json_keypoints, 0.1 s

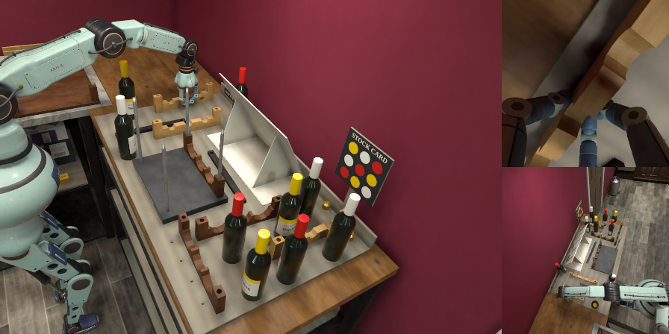R 656 204 32, 0 1 -100, 14 -99 0, 12, tips 0 -24 146, 1 8 142, -5 8 141. Base. Camera 112 -1079 868, 45 61 -65, 85 -51 11
{"arm": {"points": [656.0, 203.8, 151.7, 654.1, 220.0, 31.8, 658.5, 188.8, 31.6], "thumb": [0.0, -23.8, 146.1], "index": [1.3, 7.9, 142.3], "middle": [-5.3, 7.9, 141.3]}, "base": [0.0, 0.0, 0.000]}

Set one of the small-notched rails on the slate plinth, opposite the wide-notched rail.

{"arm": {"points": [656.0, 203.7, 164.7, 653.2, 226.2, 44.8, 659.4, 182.7, 44.6], "thumb": [0.0, 10.3, 125.6], "index": [-24.5, -14.3, 114.0], "middle": [18.8, -11.4, 118.0]}}
